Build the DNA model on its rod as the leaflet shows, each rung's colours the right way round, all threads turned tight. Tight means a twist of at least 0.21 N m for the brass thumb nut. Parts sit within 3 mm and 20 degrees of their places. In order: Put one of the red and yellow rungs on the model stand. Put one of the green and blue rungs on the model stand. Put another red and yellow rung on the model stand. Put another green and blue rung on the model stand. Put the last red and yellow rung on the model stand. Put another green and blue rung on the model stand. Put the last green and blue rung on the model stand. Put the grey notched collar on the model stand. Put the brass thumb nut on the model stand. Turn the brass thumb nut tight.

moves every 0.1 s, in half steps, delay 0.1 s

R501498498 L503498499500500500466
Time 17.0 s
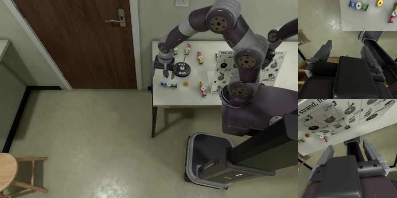C561 R651710420500600501598500482094e669596383 L519706399500600500598500483094e559595377

L501502513502498501500
L499508534503496499500
R503500499 L501516565505492498500
L502524598507488499500
L509530619510486498500
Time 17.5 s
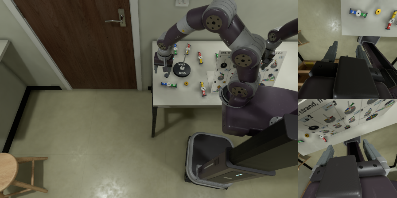C561 R651710420500600501598500482094e669596383 L519710412501600503599500488060e557600385

L517532624510486498500
L529532623510488496500
L536534621512488496500
L544534618512490496500
L551532617512490496500
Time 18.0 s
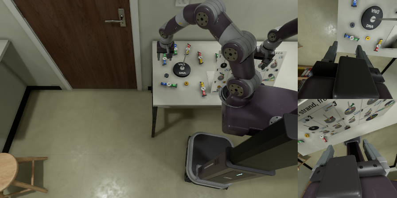C561 R651710420500600501598500482094e669596383 L526719445503599511600497499060e557612403

L561532614512492496500
L568534607510496496500
L576536597510498496500
L588538591510500498500
L596542577509506499500
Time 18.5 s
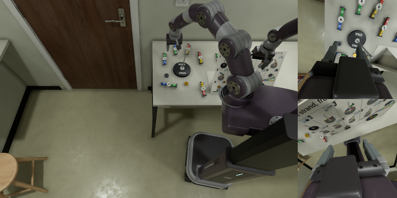C561 R651710420500600501598500482094e669596383 L545730473506598518600493503060e565625418

L603546565509510499500
L608550552506514500500
L610552542502518501500
L612554532501522503500
L616558523500526504500
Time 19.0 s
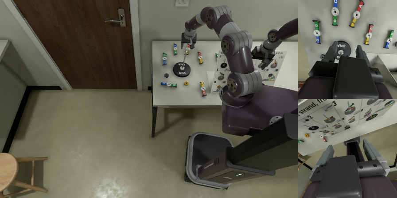C561 R651710420500600501598500482094e669596383 L570742487508598520599494491060e577635427

L610560516500526506500
L604564511500526506500
L586560506500522506500
L560550501500516504500
L538538498499510502500
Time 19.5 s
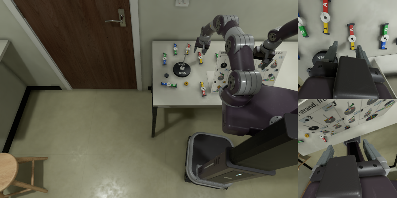C561 R651710420500600501598500482094e669596383 L597760491506598517595500469060e596652433

L520526498500506500500
L511518500
L506512500
hold
hold
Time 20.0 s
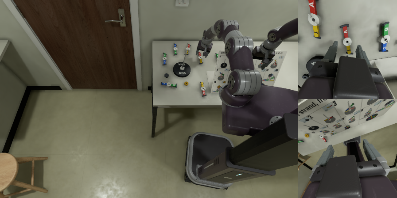C561 R651710420500600501598500482094e669596383 L600765491506598516594500466060e597658434

L502498496
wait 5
L502496496
hold
L502496496
hold
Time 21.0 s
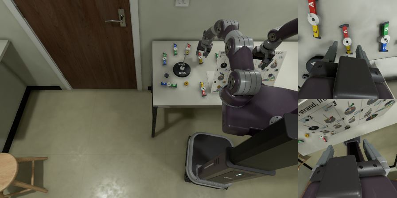C561 R651710420500600501598500482094e669596383 L600765491506598516594500466060e597657434

hold
L502514501
L503532503500498500500
L503542503
L503538503
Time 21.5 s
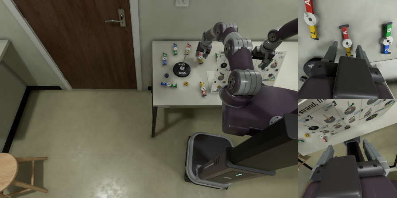C561 R651710420500600501598500482094e669596383 L600770491506599516594499467060e597662434

L504530502
L502520501502500501500
hold
hold
L503498499
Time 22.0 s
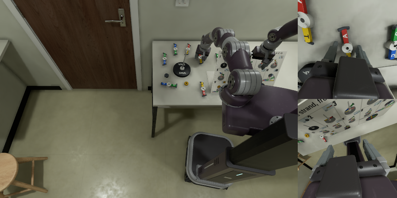C561 R651710420500600501598500482094e669596383 L600776492506598516594500467060e598670433

hold
hold
hold
L501496498500500500460
L502496496500500500460
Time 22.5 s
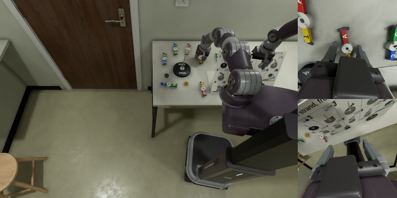C561 R651710420500600501598500482094e669596383 L600776492506598516594500467045e598671433

L502498496500500500460
L501498498500500500490
L500488500500498500490
L498470504503496499490
L492454514506484492500
L480444526512468481500
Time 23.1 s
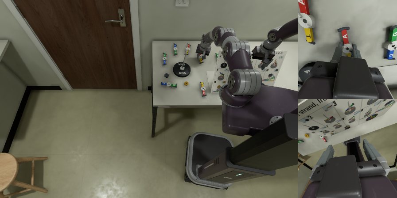C561 R651710420500600500598500482094e669596383 L600773493507598518595499470031e597666434

L462446538517454475500
L444456546518448473500
L428466548519446471500
L414470551521444472500
L400474547522448472500
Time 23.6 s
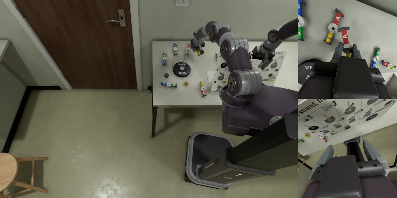C561 R651710420500600501598500482094e669596383 L585761505517591538597477512031e583662432

L392476540522456474500
L384476529519466475500
L384476514518478477500
L383478494516490483500
L388484473513502490500
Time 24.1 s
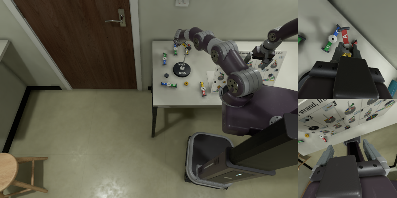C561 R651710420500600501598500482094e669596383 L555756513522578558580452535031e565673425

L395490450510510498500
L403500431504514506500
L408510418497514512500
L418520407489512517500
L428526398483512521500
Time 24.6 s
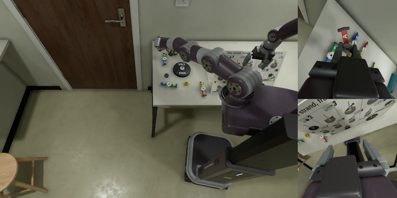C561 R651710420500600501598500482094e669596383 L528756497525577559585453525031e550677414

L437530391476512522500
L442532385470512524500
L447532383467512527500
L453530385467512527500
L456526388469510528500
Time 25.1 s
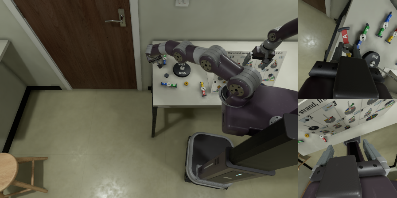C561 R651710420500600501598500482094e669596383 L511765468512592537595478523031e543668408

L463522407473510523500
L473518430479508519500
L483516454486506514500
L490514472492504510500
L496512483495504507500
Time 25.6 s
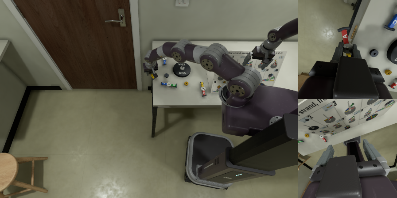C561 R651710420500600501598500482094e669596383 L502771449499598519598498518031e541666406

L499510491
L502504496
hold
hold
hold
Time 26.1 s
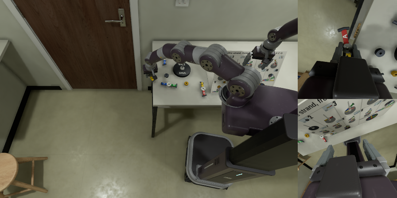C561 R651710420500600501598500482094e669596383 L502773447497598517599500517031e541667405

L503500499
L501504498
L501508498
L502510496
L503510497
L503508499
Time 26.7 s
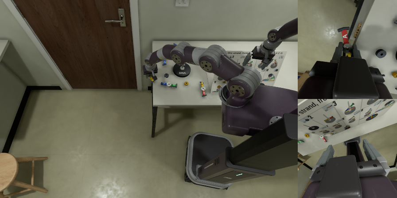C561 R651710420500600501598500482094e669596383 L502776447497598517599500517031e541670405

L503508499
hold
hold
L502496496500500500519
hold
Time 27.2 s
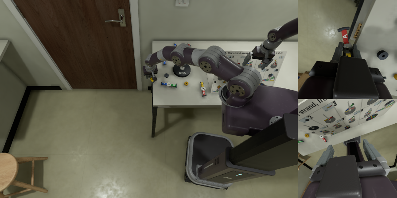C561 R651710420500600501598500482094e669596383 L502777448497598517599500517036e541671405

hold
L502486496
L502466494500500500510
L506440492504500500500
L515420489510498496500
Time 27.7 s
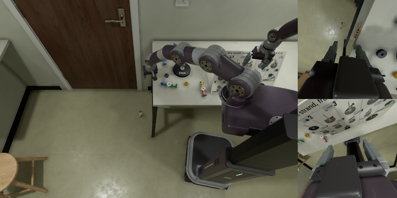C561 R650710420500600500598500482094e669596383 L502774447497598517599500517060e541668405

L521424496520496493500
L526446505530492491500
L527466509535488493500
R501498498 L523474512534486497500
L519478512532484502500
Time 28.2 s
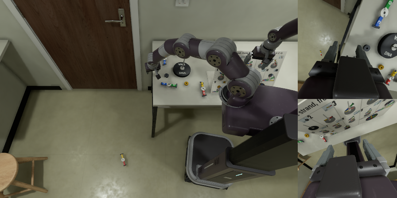C561 R651710420500600500598500482094e669596383 L508758448499592540597491523060e543651398

L519478512527484507500
L516478509522482509500
L512478507517480511500
L511482505510478513500
L513484501505478513500e548502488
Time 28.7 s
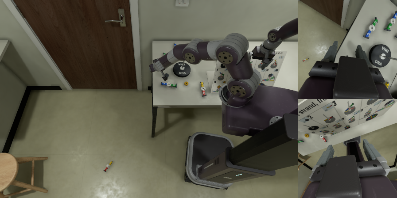C561 R651710420500600500598500482094e669596383 L511753451486582556593492535060e553652392

L512488496502480512500e542500492
L511490494499484508500
L511494494498488506500
L509496495
L506498496498496499500
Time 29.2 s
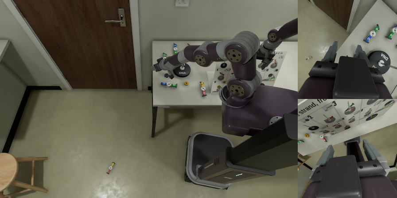C561 R651710420500600501598500482094e669596383 L514751450469579553586500551060e565652388

hold
L503498497500500500500
hold
L501496498
hold
